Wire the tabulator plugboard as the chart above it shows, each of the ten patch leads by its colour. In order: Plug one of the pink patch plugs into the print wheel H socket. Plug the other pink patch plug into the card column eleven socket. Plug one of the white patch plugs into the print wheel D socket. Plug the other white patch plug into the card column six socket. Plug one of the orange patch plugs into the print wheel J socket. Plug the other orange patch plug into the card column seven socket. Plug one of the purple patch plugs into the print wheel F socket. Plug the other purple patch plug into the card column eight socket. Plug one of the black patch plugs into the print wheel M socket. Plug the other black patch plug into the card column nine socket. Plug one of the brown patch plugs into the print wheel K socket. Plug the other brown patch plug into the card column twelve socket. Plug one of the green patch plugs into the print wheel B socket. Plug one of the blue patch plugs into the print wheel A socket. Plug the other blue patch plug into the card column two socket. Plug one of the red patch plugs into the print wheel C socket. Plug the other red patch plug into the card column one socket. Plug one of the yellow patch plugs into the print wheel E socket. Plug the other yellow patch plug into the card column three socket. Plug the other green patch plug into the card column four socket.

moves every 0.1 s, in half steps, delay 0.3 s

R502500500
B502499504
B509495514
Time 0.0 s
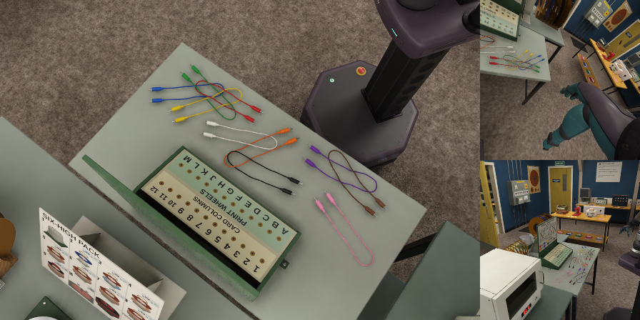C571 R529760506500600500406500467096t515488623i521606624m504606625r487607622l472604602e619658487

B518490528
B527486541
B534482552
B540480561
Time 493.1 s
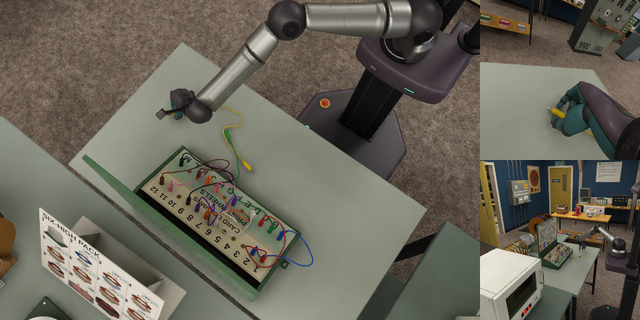C571 R445837409475597492469500595013t515527624i515567625m507543569r490540562l478540555e529734424

Rt501513498i502488498m500501499r500501499l501501498
Rt500501500i500499500m500501502r500500501l501500501
Rt500503499i500496499m500500501r500499500l500501500
R502496498t499494501i499505501m500500502r500500502l500500502
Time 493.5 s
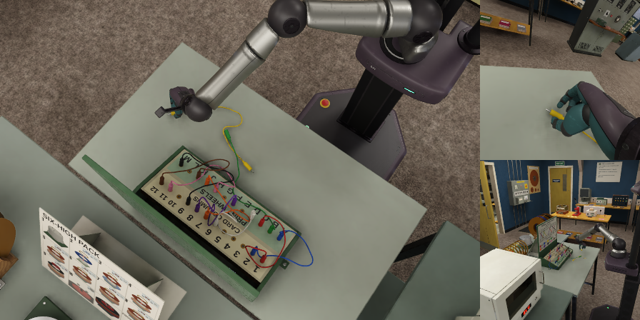C571 R445833409475597492469500595005t516533623i516562624m506543572r490541564l479539558e529731425

Rm500500501r500500501
hold
Rt500498501
R504496501
hold
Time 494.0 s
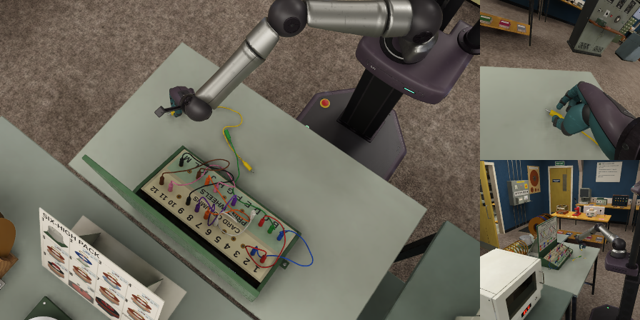C571 R445833409475597492469500595008t515530624i515564625m506543574r490540566l479539559e529731425

hold
hold
R502486498
R504470499
R513442492504494503500
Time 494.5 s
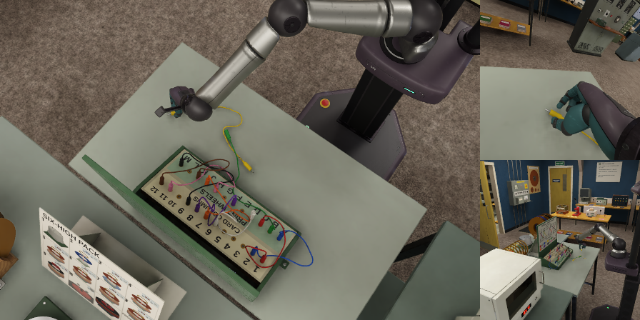C571 R445833409475597492469500595010t515529624i515564625m506543574r490540566l479539559e529731425

R524418485509486507500
R544402474518472517500
R562398462525456526500
R577408452528442532500
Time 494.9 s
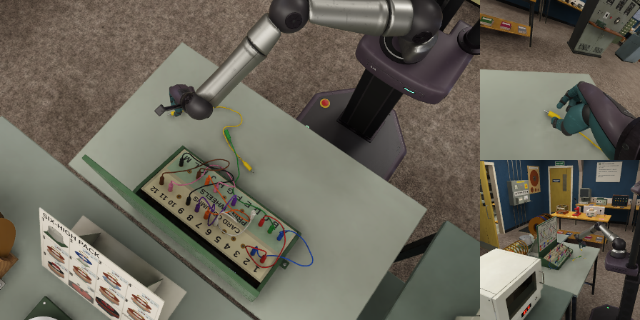C571 R446826408474596493466498594010t515529624i515564625m506543574r490540566l479539559e530724426

R586420449526434534500e556388475
R592434448518426529500e556402489
R596444446511422522500e553412509
R599452443505418511500e553420527
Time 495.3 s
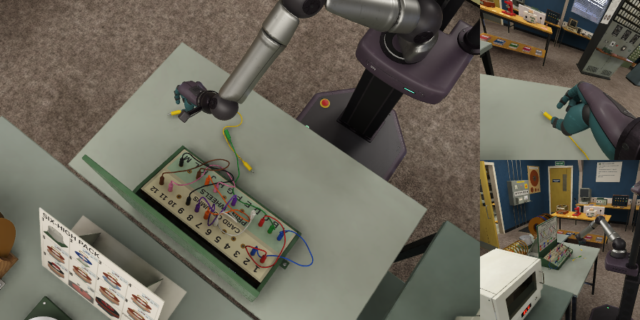C571 R456810401460592497443478579010t515529624i515564625m506543574r490540566l479539559e538704421

R599458441500416500500e550426545
R597464440500418488500e551432555
R590468444501422480500
R578474448501434476500
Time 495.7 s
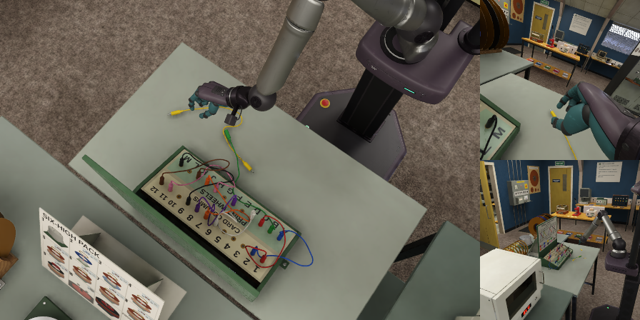C571 R471801391456588482417468546010t515529624i515564625m506543574r490540566l479539559e547690425

R567480454503448478500
R549486466504466484500
R536492475503480490500
R520494487
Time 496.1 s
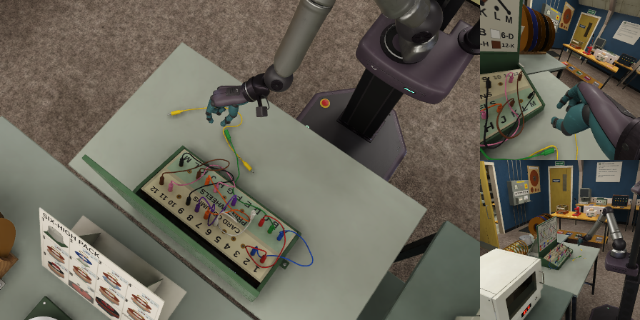C571 R485797382477592469403479510010t515529624i515564625m506543574r490540566l479539559e555681432

hold
hold
hold
hold
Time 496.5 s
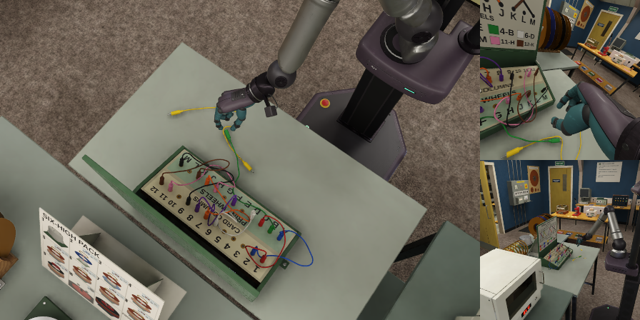C571 R490796378483594469401483501010t515529624i515564625m506543574r490540566l479539559e557679432

R502498502
hold
R501500504
hold
hold
R502498502
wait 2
B500497500
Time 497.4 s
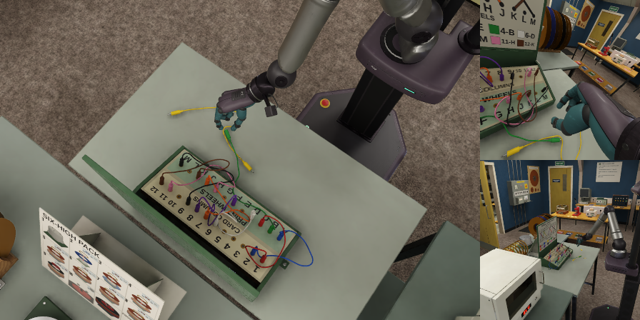C571 R489796379483594469401483501010t515529624i515564625m506543574r490540566l479539559e557679432

B500489500
B500478500
B500466500
B500455500
B500447501
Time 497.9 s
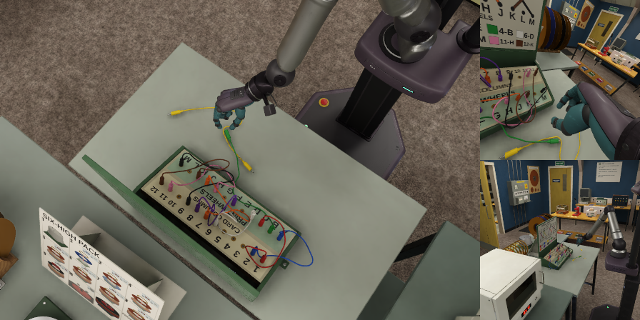C571 R487796381483594469402483501010t515529624i515564625m506543574r490540566l479539559e553679435

B500441501
B500437501
B500436500
B500436500
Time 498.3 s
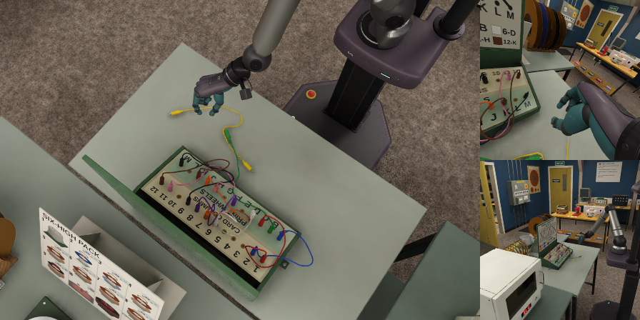C571 R468796394483594469401483501010t515529624i515564625m506543574r490540566l479539559e536679448

B500439500
B500443501
B500450501
B500459500
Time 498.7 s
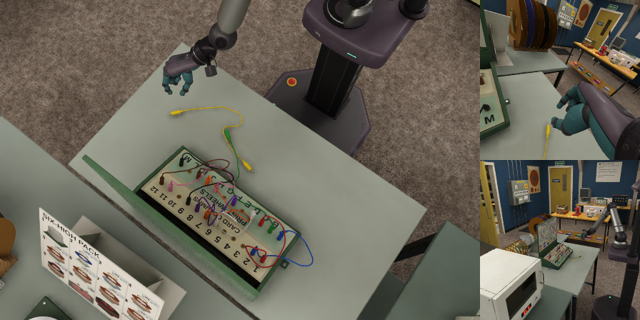C571 R445796411483594469401483501010t515529624i515564625m506543574r490540566l479539559e513679464

B500469500
B500480500
B500491500
hold
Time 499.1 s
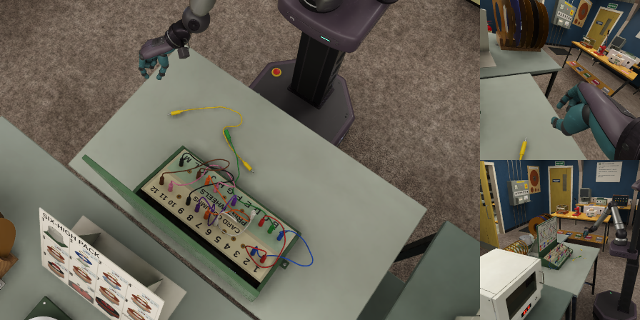C571 R430796422484594469401483501010t515529624i515564625m506543574r490540566l479539559e498679475

hold
hold
hold
hold
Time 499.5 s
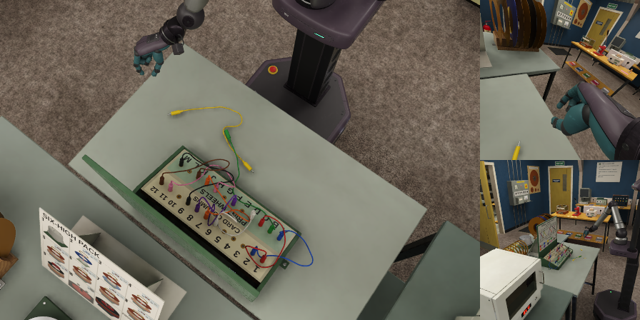C571 R429796423483594469401483501010t515529624i515564625m506543574r490540566l479539559e496679477

hold
hold
R506502499503498504500
R511506495507494511500
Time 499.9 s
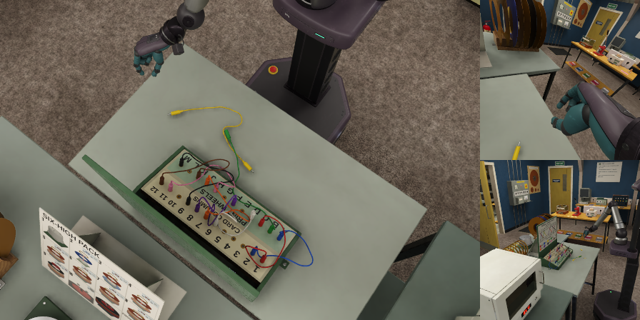C571 R429796423483594469401483501010t515529624i515564625m506543574r490540566l479539559e496679477

R517514490515486524500
R524518485521480535500
R529526480532472547500
R535530479541464552500
R538536475549458553500
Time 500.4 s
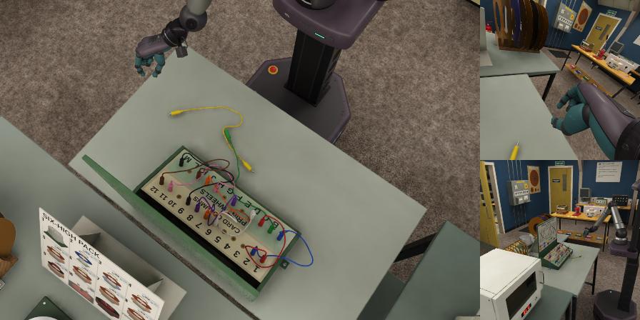C571 R430798422477594473403475495010t515529624i515564625m506543574r490540566l479539559e494681475

R538538475554452552500e467552433
R535542477554448546500
R535542479555444542500
R533542480556440536500
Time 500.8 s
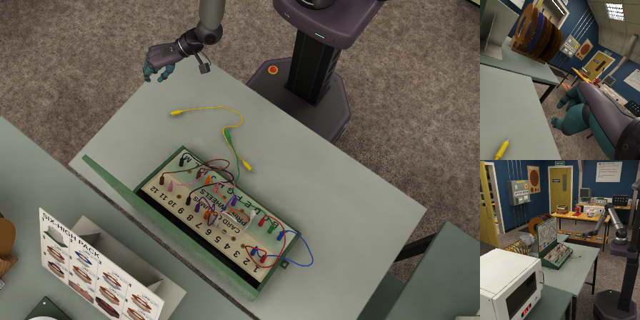C571 R434803419455589488417454468010t515529624i515564625m506543574r490540566l479539559e489688464

R531544482554436532500
R528544484553432527500
R528546486553430525500
R526546487551430523500
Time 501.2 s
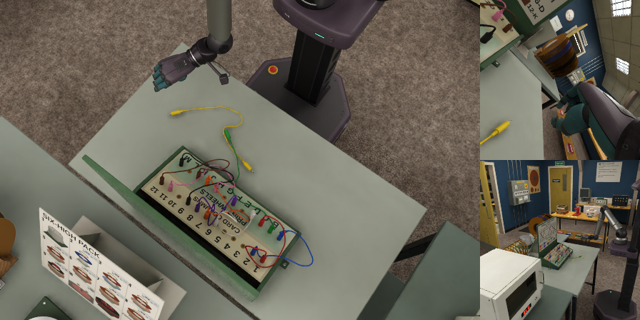C571 R439809416438578497445454430010t515529624i515564625m506543574r490540566l479539559e486695455

R526550489549428523500
R526554489546430520500
R523558491540434519500
R521564493530446514500e483544478
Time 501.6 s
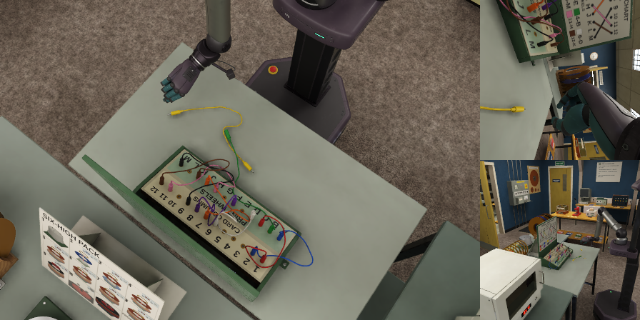C571 R443817413429570493484474405010t515529624i515564625m506543574r490540566l479539559e485698449

R517566494521462511500e478552481
R513556496511478506500
R508542497506490503500
R504524501
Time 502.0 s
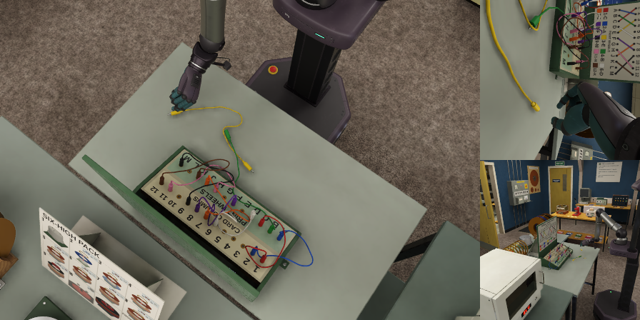C571 R446826411426565482520496402010t515529624i515564625m506543574r490540566l479539559e483705445

hold
hold
hold
hold
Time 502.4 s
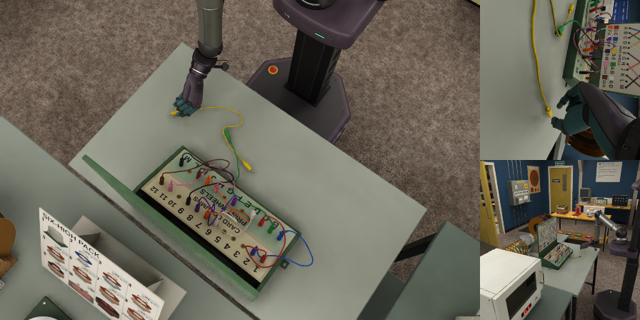C571 R447833410426564479527500404010t515529624i515564625m506543574r490540566l479539559e481710444

R500510500500500502500
R500520500
R500524500
R502520502
hold
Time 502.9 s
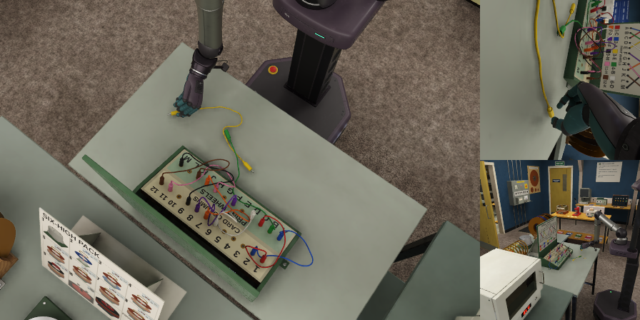C571 R447834410426564479527500404010t515529624i515564625m506543574r490540566l479539559e481711443

hold
hold
Rt500506500i500497500
hold
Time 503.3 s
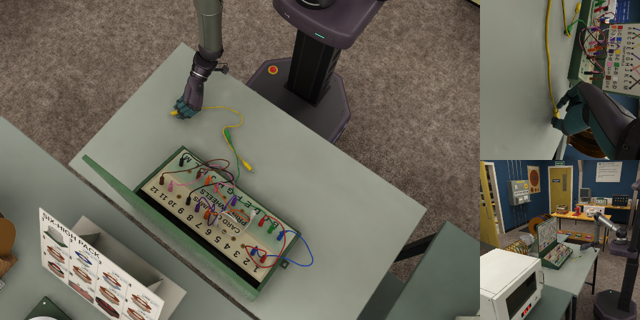C571 R447838410426564479527500404010t515529624i515564625m506543574r490540566l479539559e480714443

Ri500496500
Rt500505500i500496500
Rt500505500i500496500
Rt500501500i500499500
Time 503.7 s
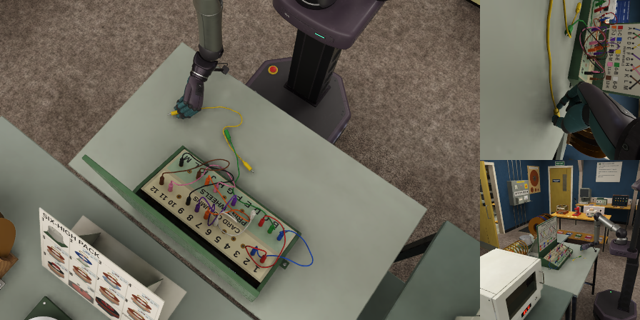C571 R447838410426564479527500404003t515534624i515562625m506543574r490540566l479539559e480714443

Rt501505498i501494498m500500499l500500499
R500500500t502511496i502489496m500500497r500500497l500500497
Rt501508497i501492497l501500497
Rt501506498i501494498m500500497r500500497
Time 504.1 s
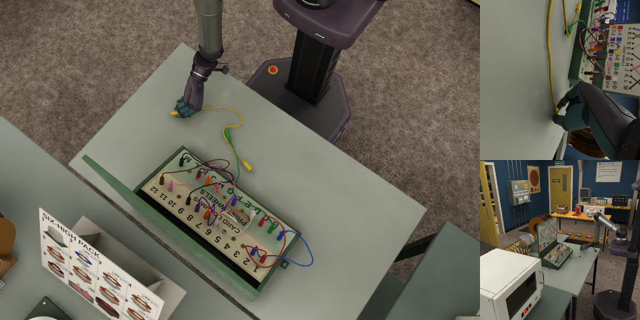C571 R447837410426564479527500404001t515536625i515560626m506543574r490540566l479539559e480714443

Rm500500497r500500497l501501498
Rm500500497l500500498
Rm500500497r500500497l500500498
Rm500500497r500500497l500500498
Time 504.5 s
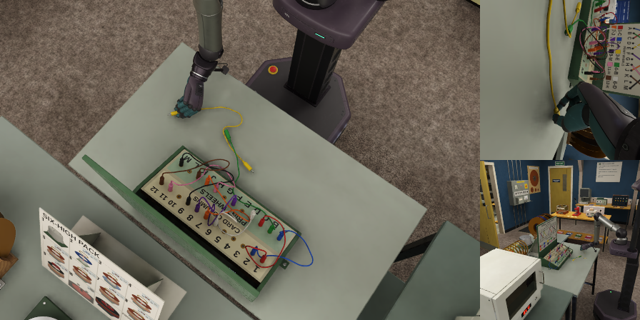C571 R447838410426564479527500404001t515536624i516559625m506544570r490540562l479540556e480714443

hold
R502492500m500500497r500501498l500501498
R502480500
R506456497500500498500
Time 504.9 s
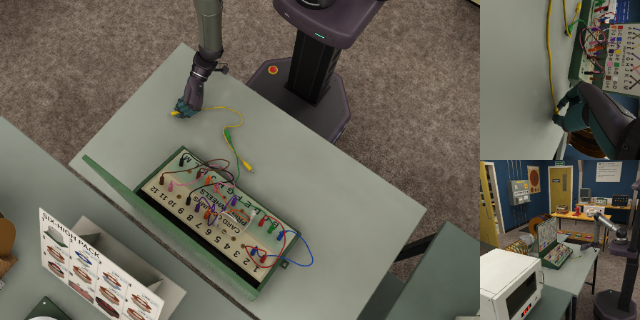C571 R447838410426564479527500404001t515536624i516559625m507544567r490540559l479540553e480714443

R511430493m500501499r499502499
R523402481
R537380467498500500500
R553370449494498497500
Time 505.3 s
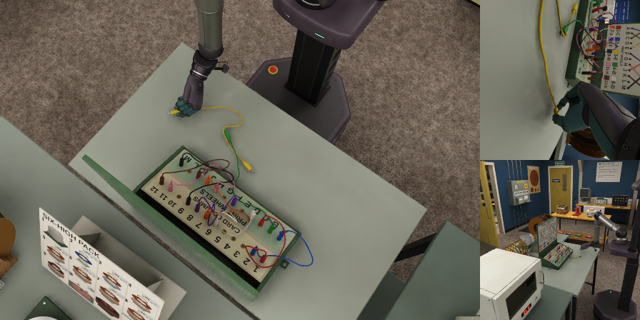C571 R448832409426564479527500404000t515536624i516559625m507544565r490541558l478541552e482708443

R569370437491496495500
R578374430485492492500
R583378426481490489500
R583378424476486483500e574420546
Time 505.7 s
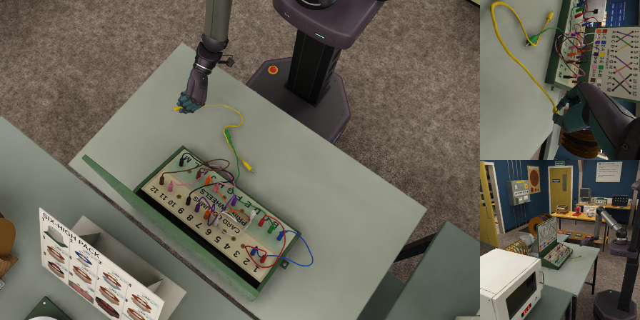C571 R455812402427565477528498404001t515536624i516559625m507545564r490542557l478541552e495690444

R581378426473484478500
R574374431470482472500
R569370437468478467500t501508498i501493498l500501500
R562366442469478461500t501507498i501494498
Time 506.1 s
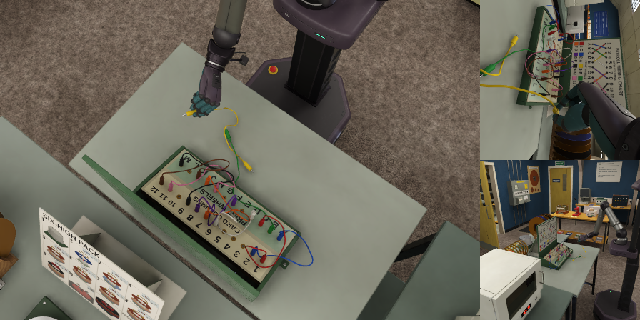C571 R469792389435567465533483407000t515536624i516559625m507545564r490542557l478541552e508675450

R555362449471476458500t501508498i501492498m500500499l500501499
R549358454476478452500t501510497i502491497r500500499
R544354458481478449500t501511496i502489496
R539352463485480446500t501513496i502488496r500501499
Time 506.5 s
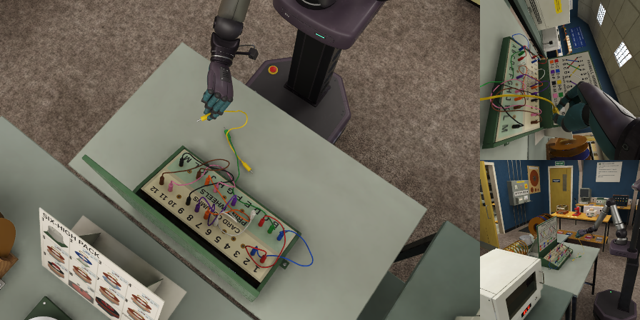C571 R480771378454570446538460416000t515537624i516559625m507545564r490543557l478542552e518666461

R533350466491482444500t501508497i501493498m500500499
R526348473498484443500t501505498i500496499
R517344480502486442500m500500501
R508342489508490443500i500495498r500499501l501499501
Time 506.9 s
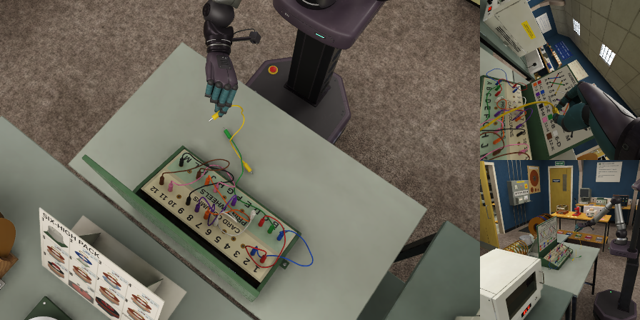C571 R488747370482574435533442425000t515537624i516559625m507545563r490543556l478542551e529661467

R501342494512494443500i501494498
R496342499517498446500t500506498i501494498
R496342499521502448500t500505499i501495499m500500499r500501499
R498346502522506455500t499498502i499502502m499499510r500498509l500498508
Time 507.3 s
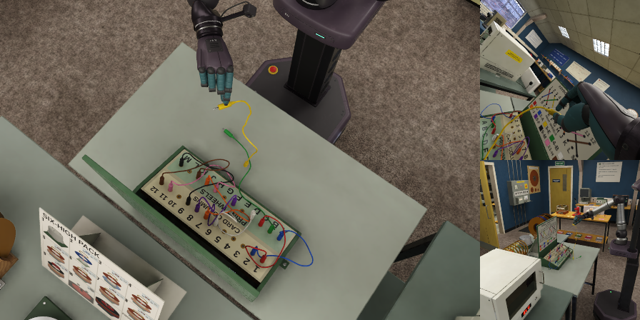C571 R490721367510577437519436425000t516541622i516555624m507545564r490542557l478541552e536659470

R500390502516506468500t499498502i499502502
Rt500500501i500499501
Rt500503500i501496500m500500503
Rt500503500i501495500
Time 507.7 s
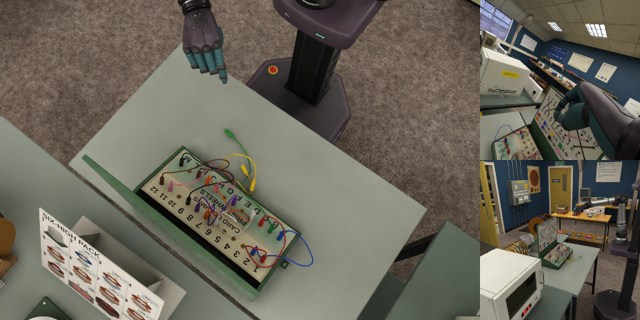C571 R490697367529579446502443418000t515540624i516556625m506543571r490540564l478539558e539658471

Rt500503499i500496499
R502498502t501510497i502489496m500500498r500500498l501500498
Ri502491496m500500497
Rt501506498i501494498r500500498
